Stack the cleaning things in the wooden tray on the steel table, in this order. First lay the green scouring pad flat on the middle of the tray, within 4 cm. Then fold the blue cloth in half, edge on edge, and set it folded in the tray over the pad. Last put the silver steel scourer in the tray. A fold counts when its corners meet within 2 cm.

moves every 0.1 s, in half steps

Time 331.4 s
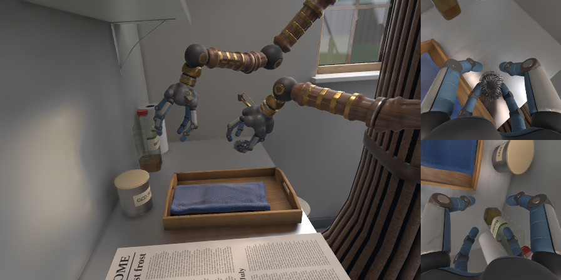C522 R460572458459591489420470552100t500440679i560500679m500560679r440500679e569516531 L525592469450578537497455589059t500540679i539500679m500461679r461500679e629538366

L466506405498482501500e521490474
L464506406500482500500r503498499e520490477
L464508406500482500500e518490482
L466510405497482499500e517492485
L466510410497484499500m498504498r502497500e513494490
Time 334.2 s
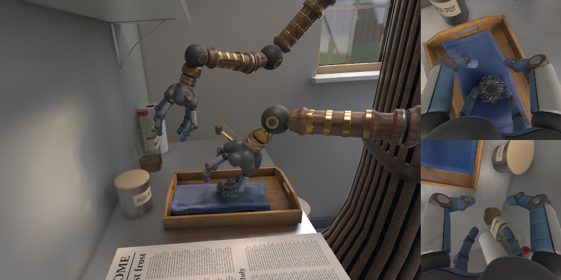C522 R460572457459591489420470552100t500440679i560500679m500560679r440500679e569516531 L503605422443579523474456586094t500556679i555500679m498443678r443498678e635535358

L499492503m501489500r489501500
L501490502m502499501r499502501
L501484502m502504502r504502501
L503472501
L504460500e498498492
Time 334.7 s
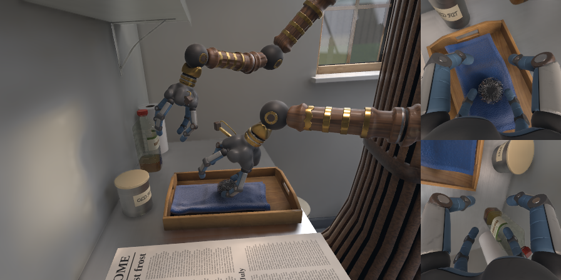C522 R460572457459591489420470552100t500440679i560500679m500560679r440500679e569516531 L503601422443579523474456586111t500565679i564500679m500434679r434500679e635535359

L509444500r501500500e501496488
L514432498e506494488
L523420492e511492486
L529412491e514490482
L531410490e515490484
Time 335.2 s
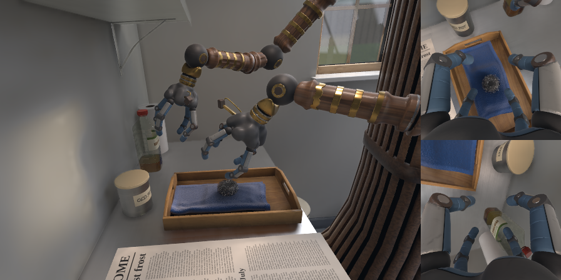C522 R460572457459591489420470552100t500440679i560500679m500560679r440500679e569516531 L507582421443579523474456586110t500565679i564500679m500435679r435500679e638533354

L530416493e512492488
L523438493e507496492
L516458497e501500497
L509478500
hold
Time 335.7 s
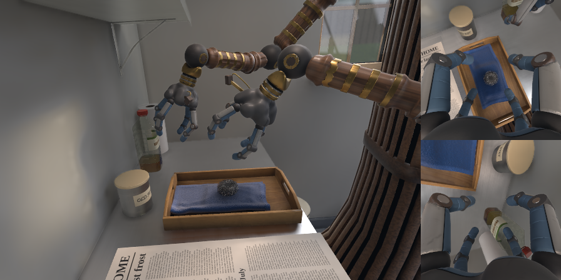C522 R460572457459591489420470552100t500440679i560500679m500560679r440500679e569516531 L512567419443579523474456586110t500565679i564500679m500435679r435500679e641531351

hold
hold
hold
hold
hold
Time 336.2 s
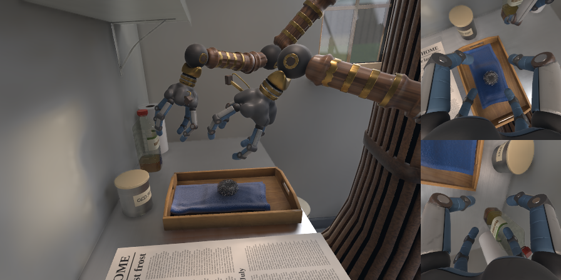C522 R460572457459591489420470552100t500440679i560500679m500560679r440500679e569516531 L512567419443579523474456586110t500565679i564500679m500435679r435500679e641531351

hold
hold
hold
hold
hold
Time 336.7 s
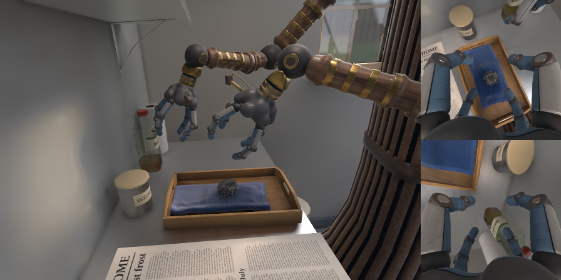C522 R460572457459591489420470552100t500440679i560500679m500560679r440500679e569516531 L512567419443579523474456586110t500565679i564500679m500435679r435500679e641531351

done
